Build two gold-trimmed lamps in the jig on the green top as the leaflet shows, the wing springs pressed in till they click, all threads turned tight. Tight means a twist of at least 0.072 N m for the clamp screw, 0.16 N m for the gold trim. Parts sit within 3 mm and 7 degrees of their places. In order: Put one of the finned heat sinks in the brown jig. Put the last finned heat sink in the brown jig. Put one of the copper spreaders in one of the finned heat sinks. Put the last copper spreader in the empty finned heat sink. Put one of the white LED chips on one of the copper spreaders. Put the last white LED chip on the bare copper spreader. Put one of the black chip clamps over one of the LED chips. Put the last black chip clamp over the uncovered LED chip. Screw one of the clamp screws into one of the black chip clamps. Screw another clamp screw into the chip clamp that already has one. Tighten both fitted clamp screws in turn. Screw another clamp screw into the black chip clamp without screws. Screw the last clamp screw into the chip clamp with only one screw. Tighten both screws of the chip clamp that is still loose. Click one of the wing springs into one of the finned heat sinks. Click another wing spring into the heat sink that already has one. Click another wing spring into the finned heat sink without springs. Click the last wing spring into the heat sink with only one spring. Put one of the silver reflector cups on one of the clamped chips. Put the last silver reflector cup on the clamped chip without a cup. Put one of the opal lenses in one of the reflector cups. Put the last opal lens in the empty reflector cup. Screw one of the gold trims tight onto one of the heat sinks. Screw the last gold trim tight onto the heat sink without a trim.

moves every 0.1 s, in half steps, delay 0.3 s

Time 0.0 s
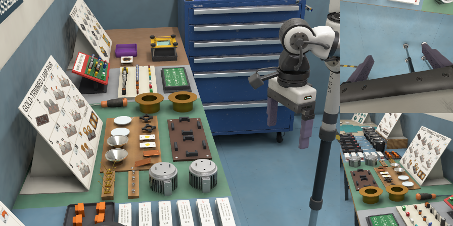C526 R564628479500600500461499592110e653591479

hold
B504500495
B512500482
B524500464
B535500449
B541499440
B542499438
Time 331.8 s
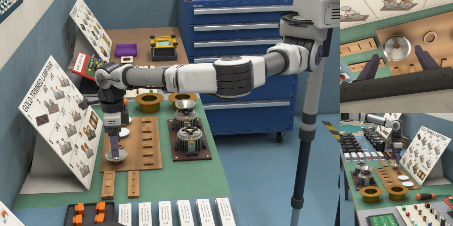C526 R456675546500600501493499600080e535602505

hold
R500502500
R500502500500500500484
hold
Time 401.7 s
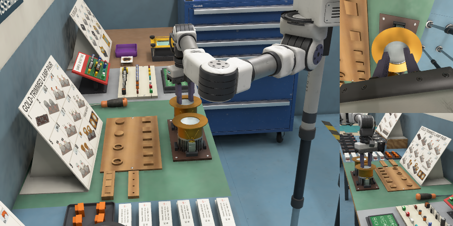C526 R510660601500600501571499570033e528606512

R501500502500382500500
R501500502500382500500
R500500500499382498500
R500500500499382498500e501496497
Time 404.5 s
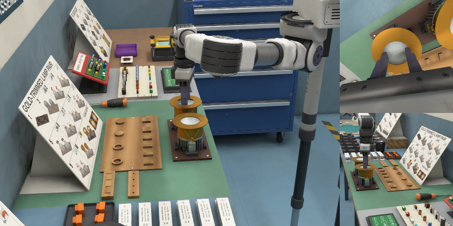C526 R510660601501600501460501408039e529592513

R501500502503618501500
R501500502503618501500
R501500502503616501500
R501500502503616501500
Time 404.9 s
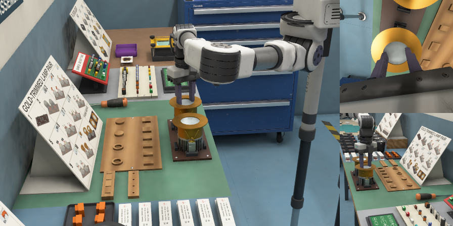C526 R510661601501600500402501481039e528596512

R501500502504618498500e500526496
R501500502504618498500
R501500502504618498500
R503500501504618498500
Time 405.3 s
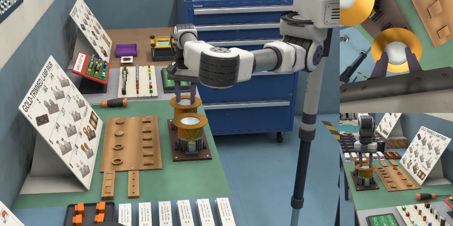C526 R510661601500600500415500553039e528599512

R503500501504618498500
R503500501502618499500
R503500501502618499500e501520497
R503500501501618497500
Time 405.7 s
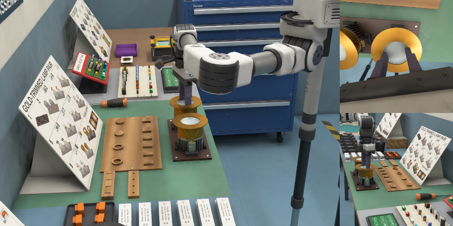C526 R510661601500600500496500600039e528602512

R503500501501618497500
R502500499502618499500
R502500499502610499494
R500500500501570497500
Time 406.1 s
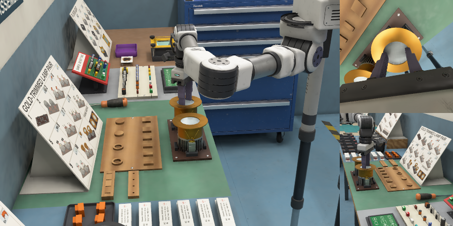C526 R510661602500600500574500568039e527605512

hold
hold
hold
R500500500500500500500
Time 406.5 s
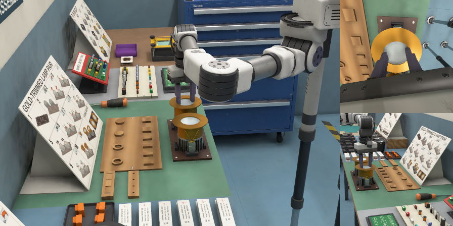C526 R510661602500600501595499532034e528607512

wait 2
R500500500500452500500
R500500500499404498500
R500500500499384498500e500492500
R500500500500382500500
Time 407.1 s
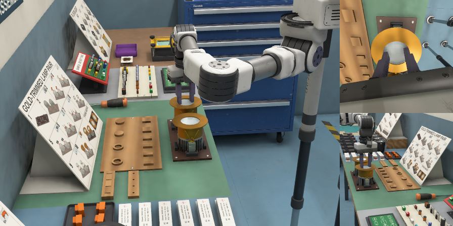C526 R510661602500600501590499544033e528606512

R500500500500382500500
R500500500499382498500
R500500500499382498500e500492500
R500500500499382498500
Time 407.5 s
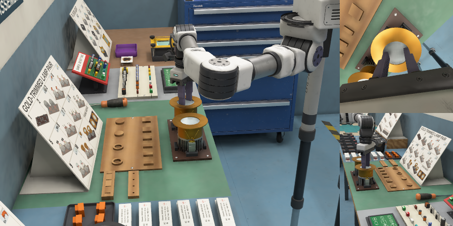C526 R510661602500600501526499597033e528604512

R500500500500382500500
R500500500500380500500
R500500500499380498500
R499500498499382498500
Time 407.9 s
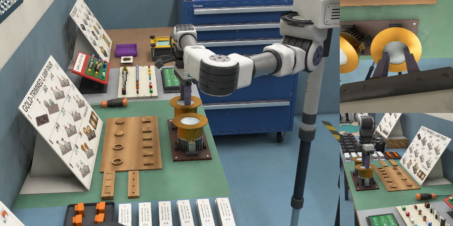C526 R510661602501600501453500588033e528602512

R500500500500382500500e502490499
R500500500500382500500
R502500499499382498500
R500500500499382498500
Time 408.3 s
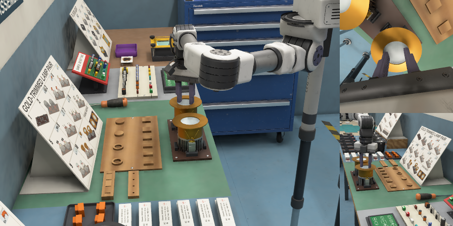C526 R510661601501600501401500510033e528598512

R500500500500382500500
R500500500500382500500
R500500500499382498500
R500500500499382498500
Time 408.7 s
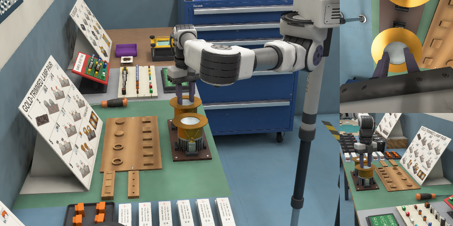C526 R510661602501600501427501431033e529595512

R500500500499382498500e502486504
R500500500498382501500
R500500500498382501500
R500500500499382498500
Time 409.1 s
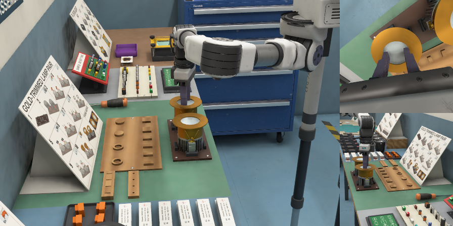C526 R510661602501600501505501400033e529590513

R500500500499382498500
R500500500499390498510
R500500500500430500500
hold
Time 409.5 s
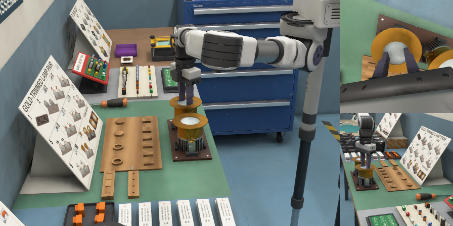C526 R510661602501600501572500431033e530585514

hold
R500500500500508500500
R500500500500548500500
R500500500501592502500e497526493
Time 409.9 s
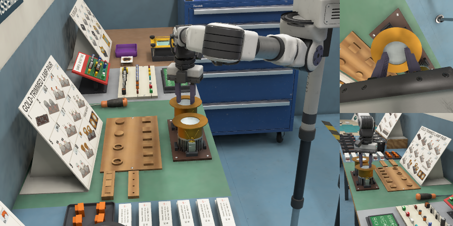C526 R510661601501600501594500466038e530583514

R500500500501614502500
R500500500501618502500
R500500500503618501500
R501500502503618501500
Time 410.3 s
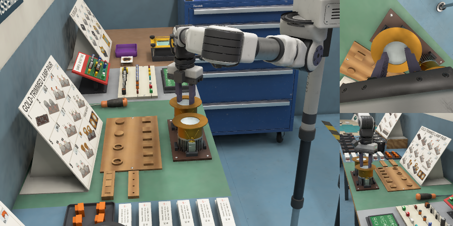C526 R510661601501600501570500429038e530587514

R501500502503618501500e498528495
R501500502503618501500
R501500502503618501500
R501500502502618499500
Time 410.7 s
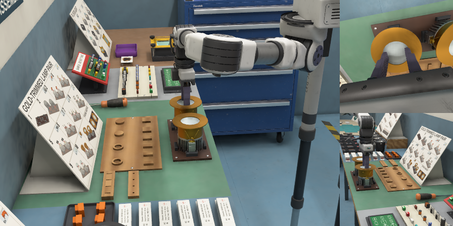C526 R510661601501600500492500400038e529591513

R501500502504618498500
R501500502504618498500e500530491
R501500502504618498500
R501500502502618499500
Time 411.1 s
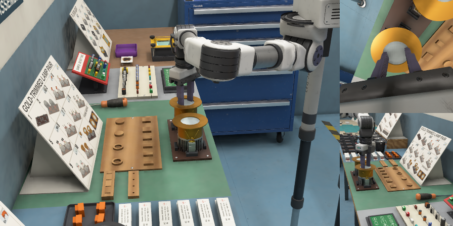C526 R510661601500600500413500451038e528595513

R502500499502616499500
R502500499502618499500
R502498499502618499500
R500500500502618499500e500518500
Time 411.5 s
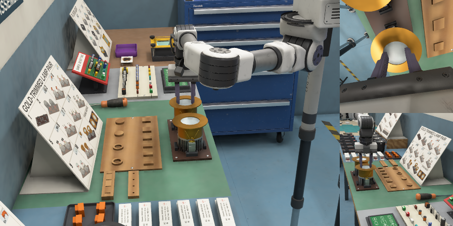C526 R510661602500600500403500523038e528599512

R500500500502620499500
R503500501500624500500
R501500502500626500500
R500500500500618500500
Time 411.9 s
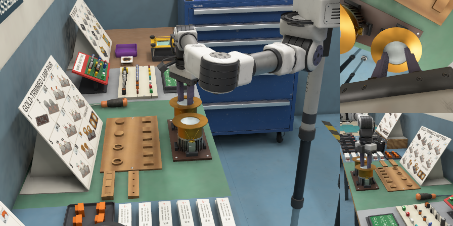C526 R510661601500600501452499587036e528602512

R500500500500580500500
R500500500501538502500
hold
R500500500500510500500
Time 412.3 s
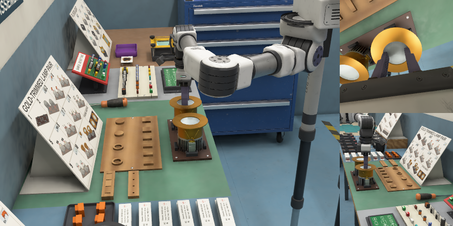C526 R510661601501600501527499596037e528604512

R500500500500510500495
hold
hold
hold
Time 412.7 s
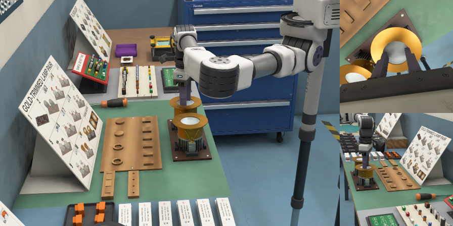C526 R510661601501600501533499594038e528604512

hold
hold
hold
hold
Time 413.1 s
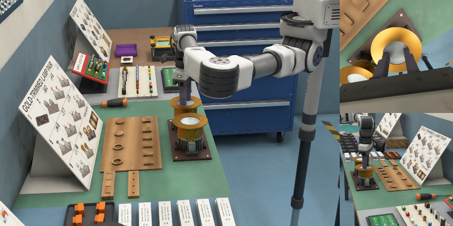C526 R510661601500600501537499593033e528604512

R509476500
R520450502500500500527
R537428504
R549418503
R556416504499498498500
R556420504
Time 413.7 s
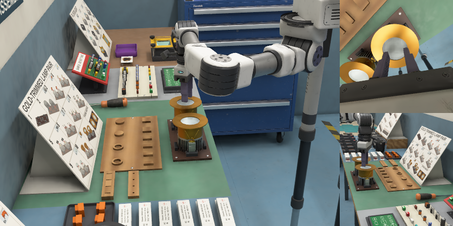C526 R513654602500600501537499593033e528599512

R545438502
R531460502
R516480502
hold
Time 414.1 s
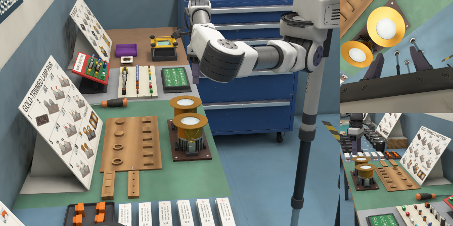C526 R524637603500600501536499593060e530590512

hold
hold
hold
hold
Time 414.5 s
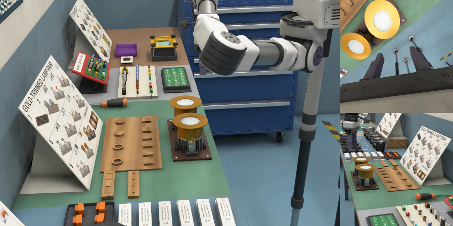C526 R527633603501600501536499593060e530589513

hold
hold
hold
hold
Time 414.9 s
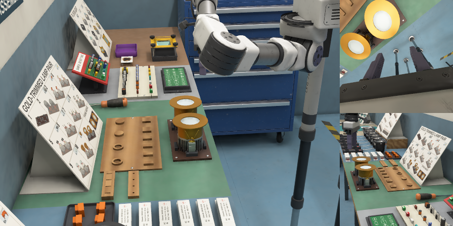C526 R527633603501600501536499593060e530589513

hold
hold
hold
hold
